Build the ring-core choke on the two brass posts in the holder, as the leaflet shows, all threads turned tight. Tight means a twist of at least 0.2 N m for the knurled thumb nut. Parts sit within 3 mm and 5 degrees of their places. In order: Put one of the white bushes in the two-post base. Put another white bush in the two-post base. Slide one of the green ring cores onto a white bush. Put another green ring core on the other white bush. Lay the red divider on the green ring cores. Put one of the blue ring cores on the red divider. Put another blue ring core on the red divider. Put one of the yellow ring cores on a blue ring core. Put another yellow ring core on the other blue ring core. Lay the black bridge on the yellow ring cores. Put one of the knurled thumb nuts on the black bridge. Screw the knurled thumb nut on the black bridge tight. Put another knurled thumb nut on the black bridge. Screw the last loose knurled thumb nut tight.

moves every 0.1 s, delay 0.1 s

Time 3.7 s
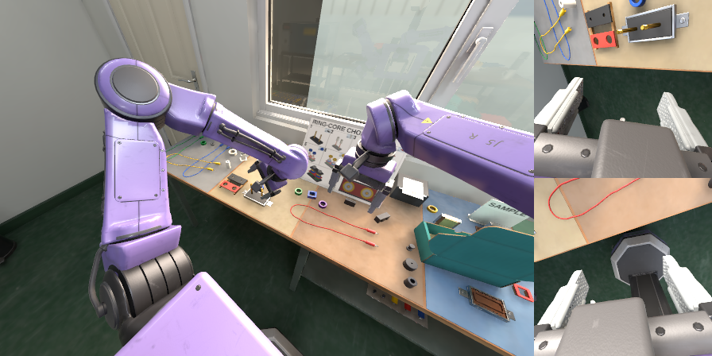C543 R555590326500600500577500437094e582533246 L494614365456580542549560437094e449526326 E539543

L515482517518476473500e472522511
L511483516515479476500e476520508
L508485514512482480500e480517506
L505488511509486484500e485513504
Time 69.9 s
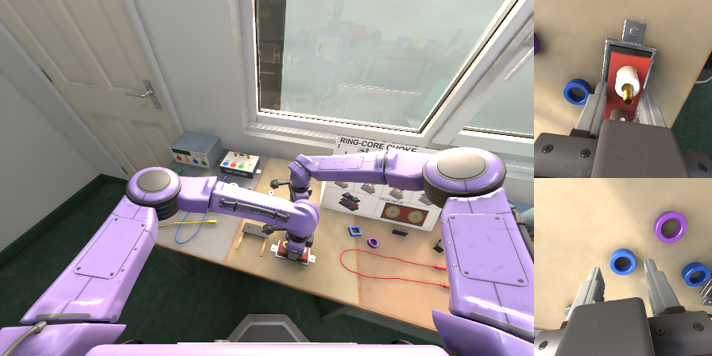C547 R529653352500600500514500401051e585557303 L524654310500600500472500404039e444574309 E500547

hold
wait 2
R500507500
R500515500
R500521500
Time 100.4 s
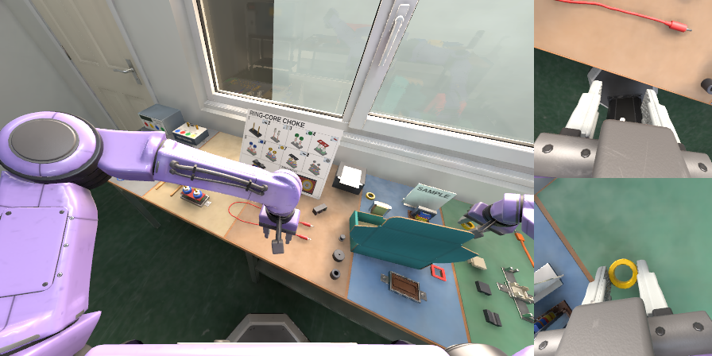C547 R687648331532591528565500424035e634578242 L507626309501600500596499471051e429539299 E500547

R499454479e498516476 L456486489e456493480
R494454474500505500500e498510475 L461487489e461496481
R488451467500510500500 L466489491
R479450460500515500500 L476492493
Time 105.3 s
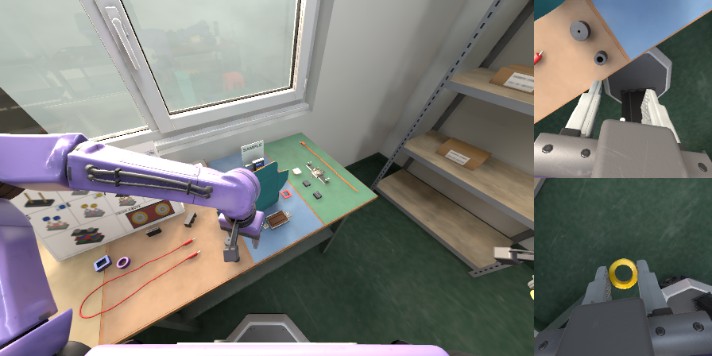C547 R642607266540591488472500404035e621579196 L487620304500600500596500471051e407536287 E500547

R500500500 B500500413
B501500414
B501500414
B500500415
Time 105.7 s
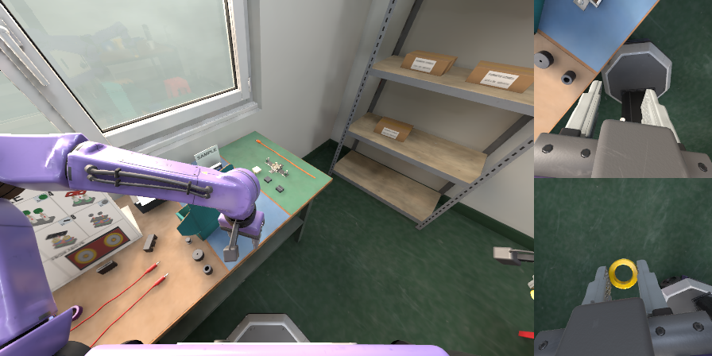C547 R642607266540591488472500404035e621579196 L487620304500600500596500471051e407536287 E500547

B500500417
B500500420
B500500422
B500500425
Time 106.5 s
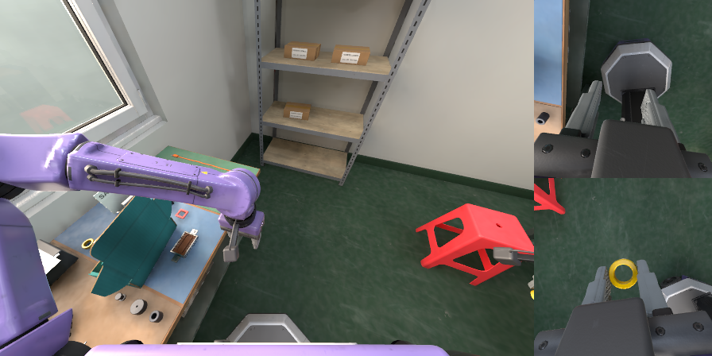C547 R642607266540591488472500404035e621579195 L487620303500600500596500471051e407536288 E500547

R499499500 B500500443
B500500448
B500500453
B500500457
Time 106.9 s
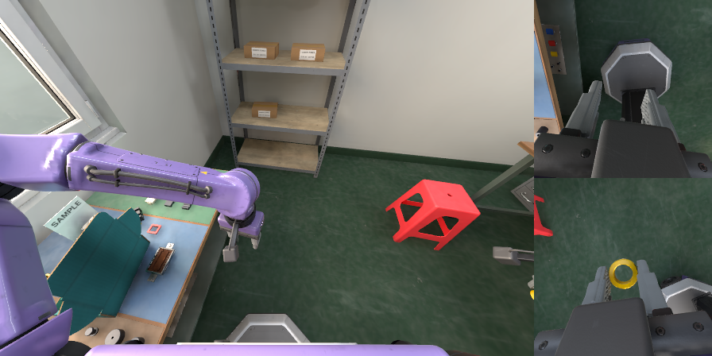C547 R642607267540591488472500404035e621579194 L486620304500600500596500471051e408536288 E500547

B500500462
B500500468
R500500501 B500500473
L499500500 B500500478
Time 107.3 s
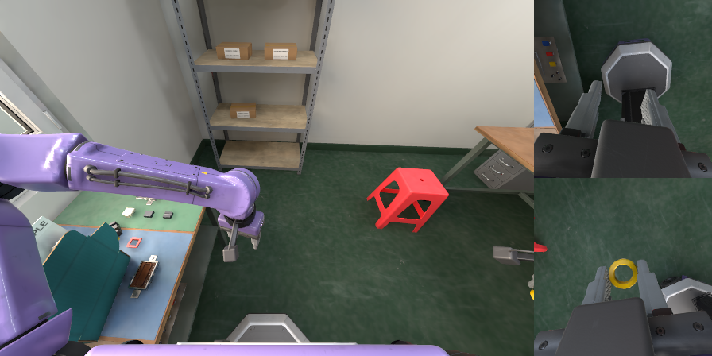C547 R641607267540591488472500404035e620579193 L486620304500600500596500471051e408536289 E500547

B500500484
R499500501500499499500 B500500490
L499500500
hold
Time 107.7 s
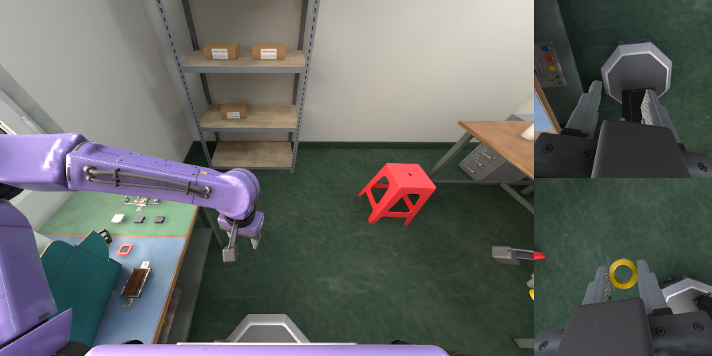C547 R641607267540591488472500404035e620579192 L486620304500600500596500471051e409536290 E500547

hold
hold
hold
Le498505502
Le492519508
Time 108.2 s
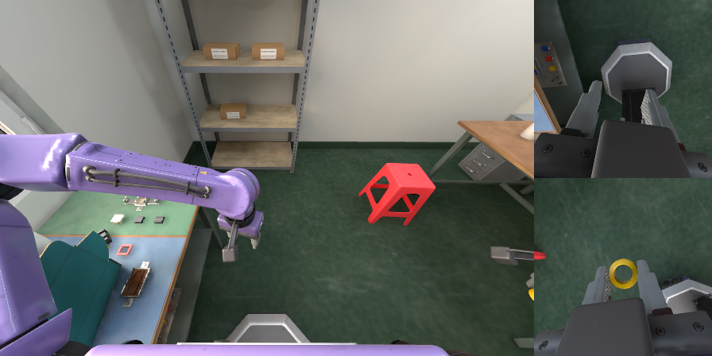C547 R641607267541591489473500404035e620579192 L486620304500600500596500471051e409536290 E500547

Le488532513
Le486542516
Le487547516
Le489549515
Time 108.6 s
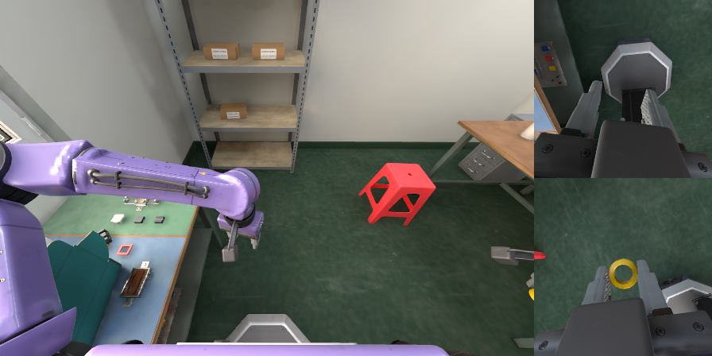C547 R641607267541591489473500404035e620579192 L486620303500600500596500471051e406544293 E500547

Le492549513
Le494549511
Le497549509
L495498501e495541504
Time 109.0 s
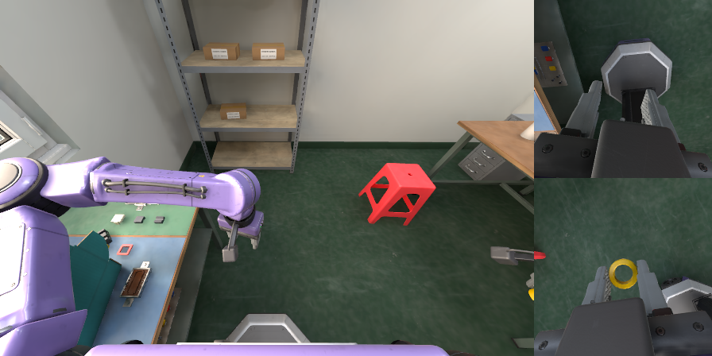C547 R641607267541591489473500404035e620579192 L486620303500600500596500471051e403559297 E500547

L486494502e486524495
L472487503500499500500e474509484
L456480504500498500500e461498471
L443474505e453494460
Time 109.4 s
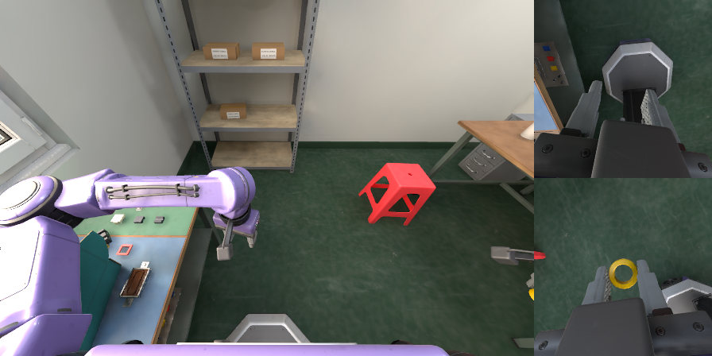C547 R641607267541591489473500404035e620579192 L483618304500600500596500471051e399569297 E500547

L435471506500498500500e452493452
L432469507500498501500e454494448
L431468507500497501500e457495444
L430468507e464496444
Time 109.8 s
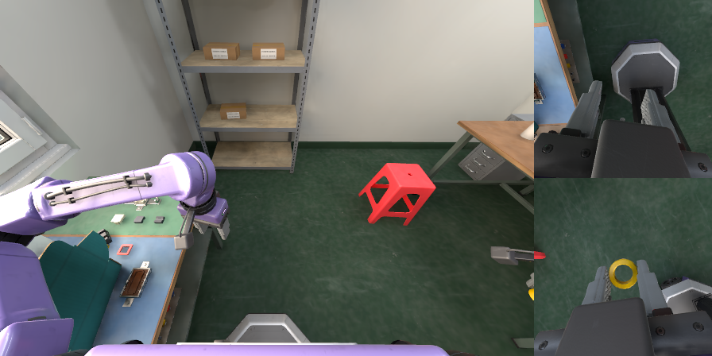C547 R641607267541591489473500404035e620579192 L464610306501600500596499474051e384567283 E500547

L430468507500497501500e469499445
L430468506e475501448
L430468506499497500500e480503452
L429469504e484506456
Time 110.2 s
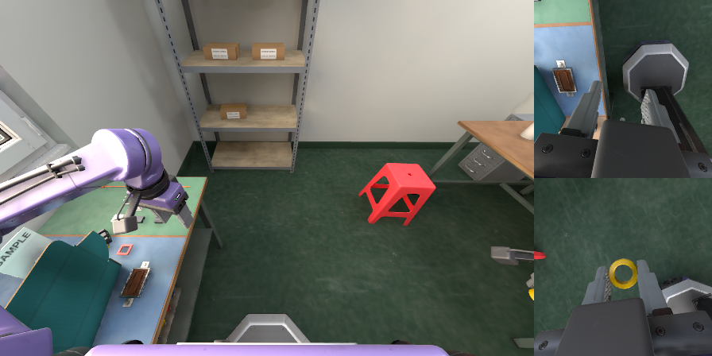C547 R641607267541591489473500404035e620579192 L442600309500600501597500477051e373567266 E500547

L428471503500498500500
L427474500500498501500
L426476497500497501500
L433481495
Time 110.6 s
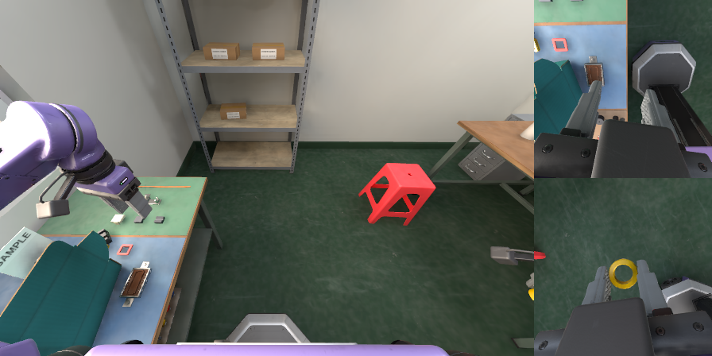C547 R641607267541591489473500404035e620579192 L420591310501600500598499479051e368569252 E500547

L449487495
L465493495500499500500
L475495496
L479497497
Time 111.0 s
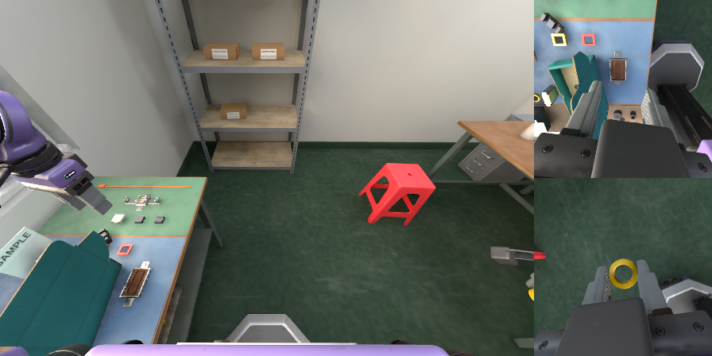C547 R641607267541591489473500404035e621579192 L402586308501600500598500481051e367571243 E500547

L480496496500499501500
L480497496
L480496495
L469497492499499500500
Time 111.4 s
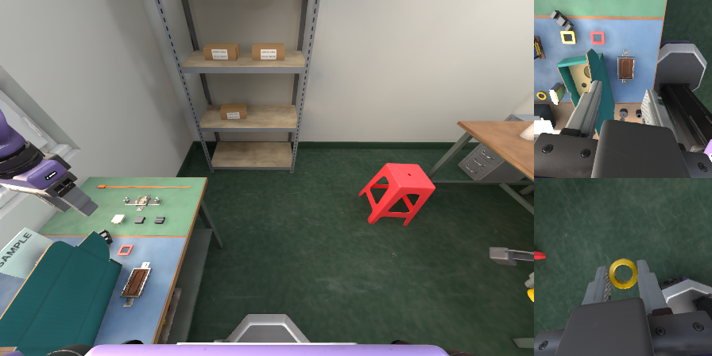C547 R641608267541591489473500404035e620579192 L395585307500600501598500482051e367572240 E500547

L453496486499498500500
L439498480500497500500
L432500474500497501500e505495460
L430505469500497501500e507493458
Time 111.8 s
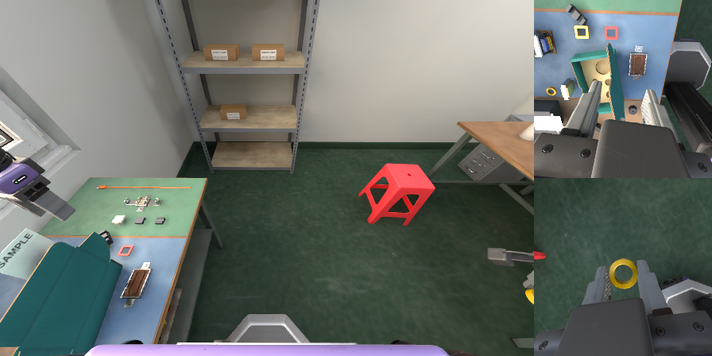C547 R641609267541591489473500404035e620580192 L382585304501600500599499484051e366571232 E500547

L432510467e508495460
L434516466500497501500e509498462
L437523465e509503466
L439530464500497500500e509510468
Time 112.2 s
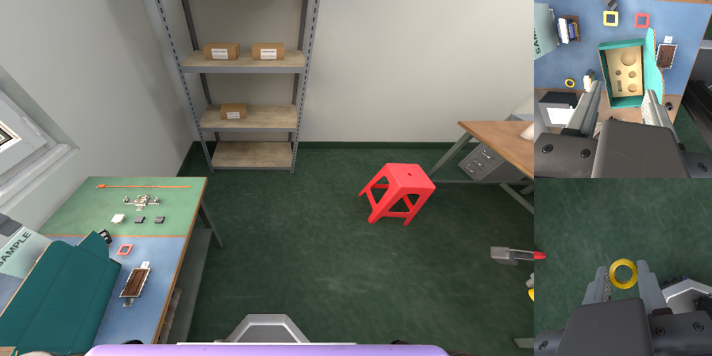C547 R641607267541591489473500404035e620579192 L361586294500600500599500486051e369568219 E500547

L443537463500497500500
L447543463
L452548464500498501500
L457552465500498501500
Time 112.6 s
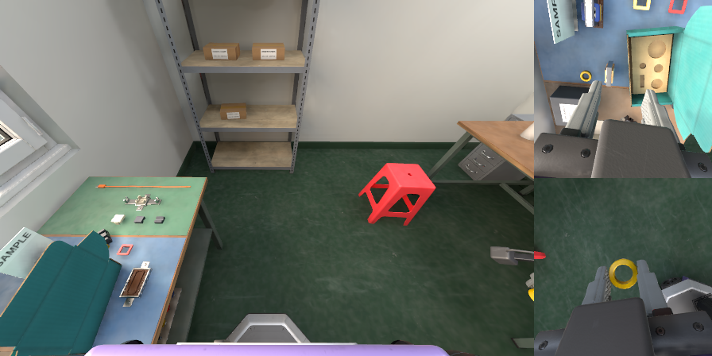C547 R641607267541591489473500404035e620579192 L342597283501600500599499490051e371573210 E500547

L461556466500498501500
L464558466500498500500
L466560466500498500500
L468559467500497500500e510533492
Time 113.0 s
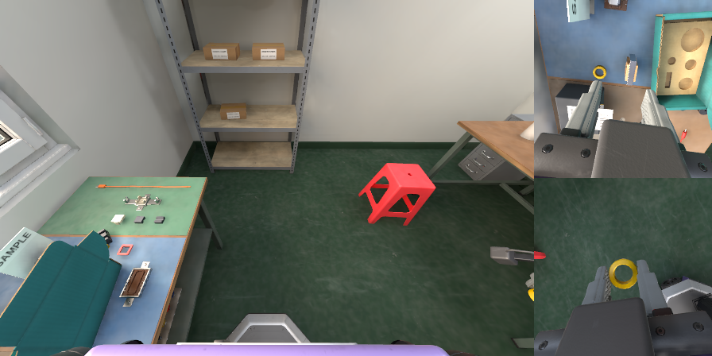C547 R641607267541591489473500404035e620579192 L329614272500600500600500492051e374582205 E500547

L470557469e509533496
L475549474500498501500
L480538480
L487524487
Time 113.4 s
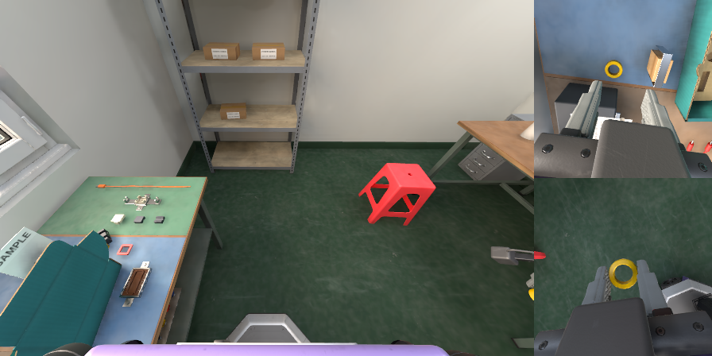C547 R641607267541591489473500404035e620579192 L319631261501600500600499495051e377592203 E500547

hold
hold
hold
hold
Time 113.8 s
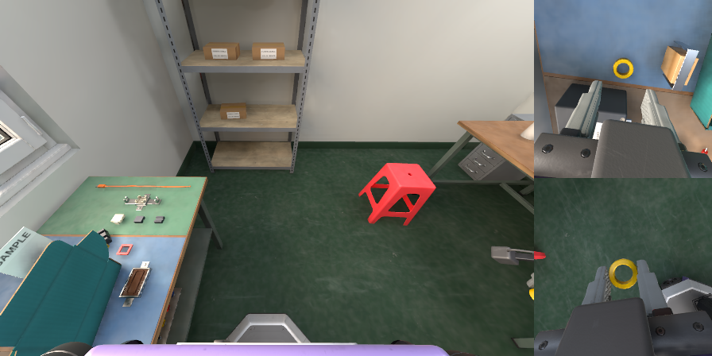C547 R641607267541591489473500404035e620579192 L315637258500600500600500495051e378595203 E500547

hold
hold
L500500501
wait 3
L500509500
L500519500
L500530500
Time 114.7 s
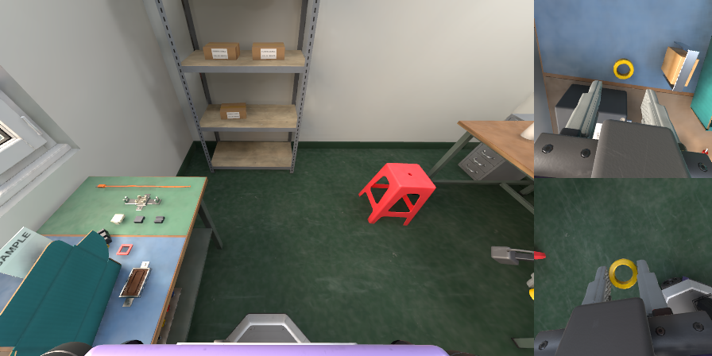C547 R641607267541591489473500404035e620579192 L315638258500600500600500495051e378595203 E500547

L500536500e504515503
L500539500e505516503
L500538500e505517504
L500534500
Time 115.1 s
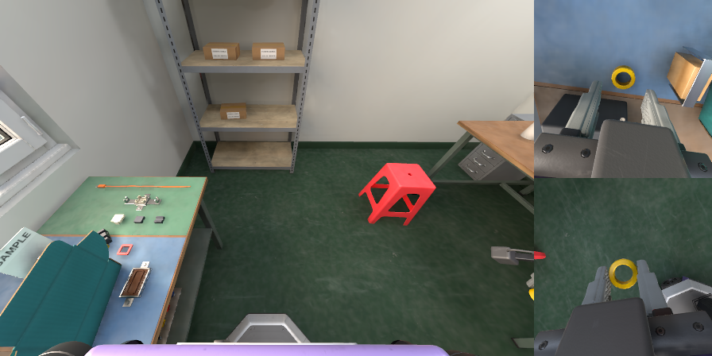C547 R641607267541591489473500404035e620579192 L315648258500600500600500495051e379599204 E500547

L500528500500500500500
L500519500
hold
hold
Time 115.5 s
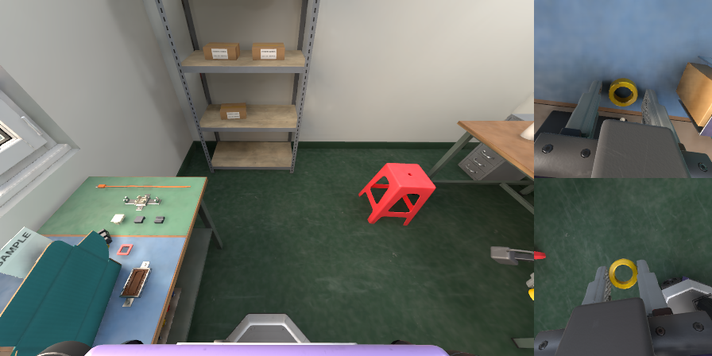C547 R641607267541591489473500404035e620579192 L315658258500600500600500495051e380602205 E500547

L501501500500500500460
L501500500500500500460
L500500500500500500460
L500500500500500500490
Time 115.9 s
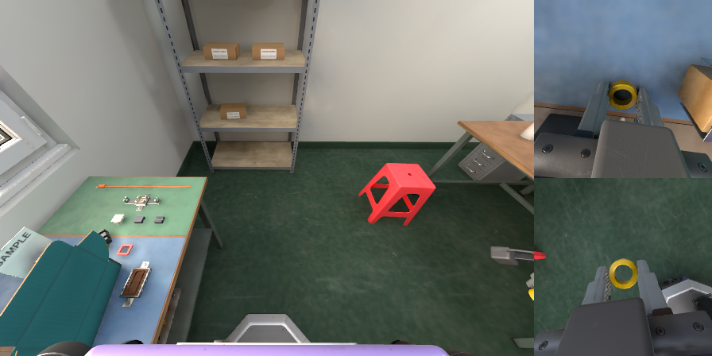C547 R641607267541591489473500404035e620579192 L315659258500600500600500495035e380603205 E500547

L500500500500500500490
L500500500500500500490
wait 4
R496503510500498500500 L500488500
R491507522500495500500 L500475500
R483512539500491500500 L500457500e496487497
R475516551500487500500 L501444501e494482497
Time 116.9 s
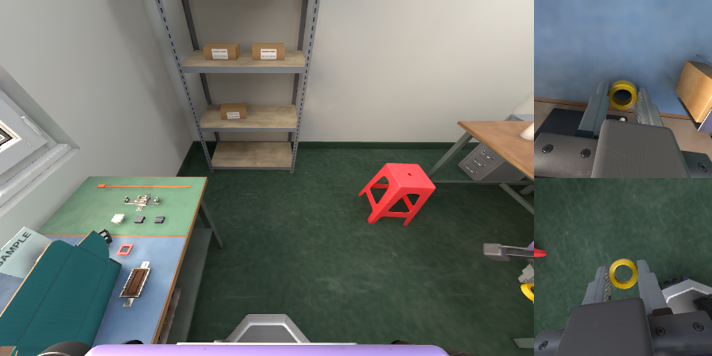C547 R640608271541590490475500403035e622579194 L316655258500600500600500495035e380602204 E500547

R466518557500485500500 L506436505e493478497
R458518558500483500500 L513434511e492474498
R451516555501483500500 L523437519
R445515551501482501500 L532442526
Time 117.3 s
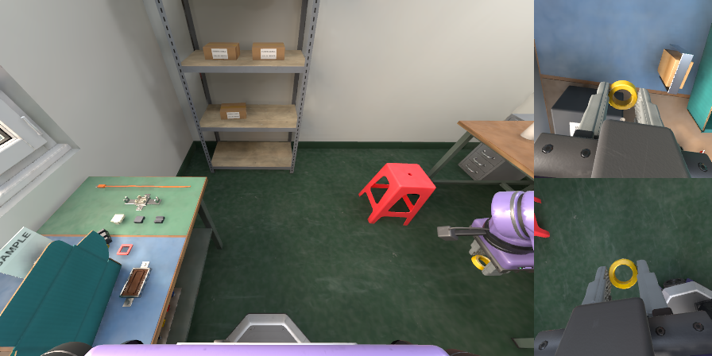C547 R629614288543590496491500400035e630579209 L318635260500600500600500496035e378595203 E500547

R440514545501483501500 L538447532
R436513540500483501500 L542450535
R432511535500484500500 L544451536
R429509530500484500500 L544452536
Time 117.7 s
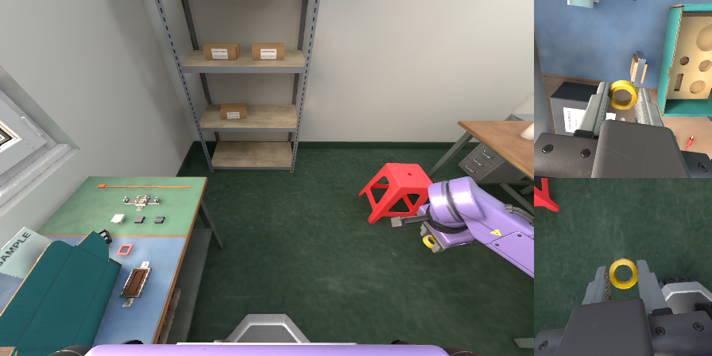C547 R611618303543590504509500400035e635577229 L329618270499600500600501495035e376586203 E500547

R427508524500484501500 L543454535
R426507520501485501500 L541456533
R425506515500486501500 L535464528
R424504512500486501500e472490572 L527472522
